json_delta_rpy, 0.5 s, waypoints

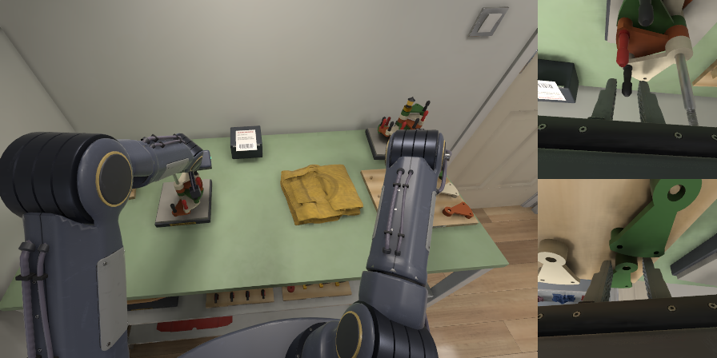R 507 -727 36, 11 -53 -84, 98 20 0, 36. L 642 54 142, 59 2 -81, 4 100 5, 25. Base. Head -15 49. Camera 49 -23 728, 63 -17 -76, -27 -96 0

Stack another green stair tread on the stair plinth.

{"right": {"position": {"x": -0.4, "y": 0.2, "z": -3.8}, "rotation": {"roll": 0.1, "pitch": 0.1, "yaw": 0.0}, "grip": 0.16}, "left": {"position": {"x": 0.1, "y": -0.3, "z": 0.2}}, "base": {"forward": 0.1, "left": 0.0, "turn_left": 0.0}}
